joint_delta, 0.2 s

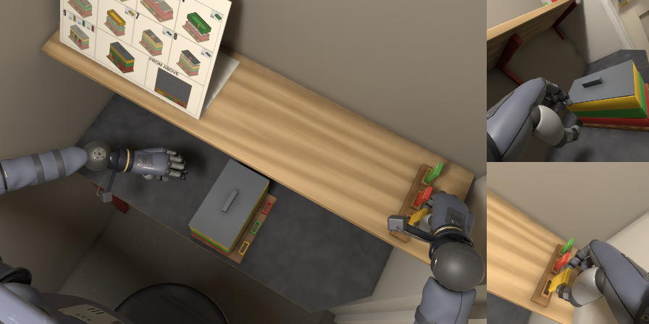R joints 39 54 -14 100 54 -80 18, 592 -392 1266, 10 6 -99, 99 0 10, 15, tips 15 26 124, 15 66 125, 7 45 63, -10 43 56, -22 41 51. L joints 18 51 -53 91 118 -22 -80, 470 169 954, 22 -34 -91, -49 77 -41, 37, tips 15 -21 124, 21 -73 125, 4 -73 125, -13 -73 122, -28 -75 109. Torso joints 930. Base. Camera 226 -166 2115, 31 16 -94, 51 -86 3

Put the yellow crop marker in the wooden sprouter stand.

R484507508536501495520485t501505499i501496499m500499502r500499502l501500500 L499501501501500500500500t500500500i500500500m500500500r500500500l500500500 B500500500
